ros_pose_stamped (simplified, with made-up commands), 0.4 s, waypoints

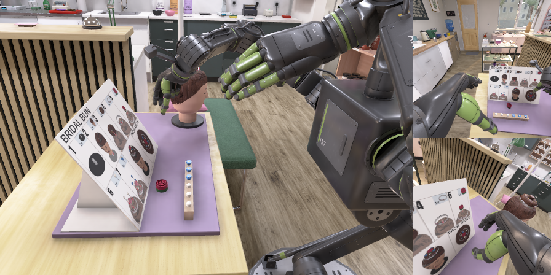R 558 -179 958, 25 4 -97, 32 -95 4, 49, tips 15 15 125, 24 79 125, 6 79 125, -10 40 66, -22 39 59. L 358 149 1139, 30 -53 -80, -92 -37 -10, 96, tips 15 12 123, 21 -106 124, 4 -106 125, -13 -107 122, -28 -104 102. Base. Camera 471 631 1285, -6 -88 -47, -100 5 3
right_pose: {position: {x: 0.5583, y: -0.1792, z: 0.9582}, orientation: {x: 0.978, y: 0.163, z: 0.129, w: 0.000}}
right_gripper: {position: 0.0493}
right_thumb: {thumb_x: 0.0151, thumb_y: 0.0146, thumb_z: 0.1246}
right_index: {index_x: 0.0236, index_y: 0.0787, index_z: 0.1254}
right_middle: {middle_x: 0.0060, middle_y: 0.0790, middle_z: 0.1252}
right_ring: {ring_x: -0.0099, ring_y: 0.0401, ring_z: 0.0658}
right_little: {little_x: -0.0216, little_y: 0.0392, little_z: 0.0593}
left_pose: {position: {x: 0.3582, y: 0.1491, z: 1.1392}, orientation: {x: 0.777, y: -0.543, z: 0.289, w: 0.136}}
left_gripper: {position: 0.0960}
left_thumb: {thumb_x: 0.0150, thumb_y: 0.0120, thumb_z: 0.1231}
left_index: {index_x: 0.0211, index_y: -0.1057, index_z: 0.1242}
left_middle: {middle_x: 0.0040, middle_y: -0.1062, middle_z: 0.1253}
left_ring: {ring_x: -0.0126, ring_y: -0.1069, ring_z: 0.1215}
left_little: {little_x: -0.0282, little_y: -0.1044, little_z: 0.1022}
base: {forward: 0.0000, left: 0.0000, turn_left: 0.000}

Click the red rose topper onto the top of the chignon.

right_pose: {position: {x: 0.5496, y: -0.0782, z: 0.8488}, orientation: {x: 0.980, y: 0.134, z: 0.148, w: -0.020}}
right_gripper: {position: 0.0494}
right_thumb: {thumb_x: 0.0152, thumb_y: 0.0148, thumb_z: 0.1246}
right_index: {index_x: 0.0236, index_y: 0.0783, index_z: 0.1254}
right_middle: {middle_x: 0.0060, middle_y: 0.0794, middle_z: 0.1252}
right_ring: {ring_x: -0.0100, ring_y: 0.0402, ring_z: 0.0656}
right_little: {little_x: -0.0213, little_y: 0.0394, little_z: 0.0593}
left_pose: {position: {x: 0.3580, y: 0.1493, z: 1.1392}, orientation: {x: 0.776, y: -0.543, z: 0.290, w: 0.136}}
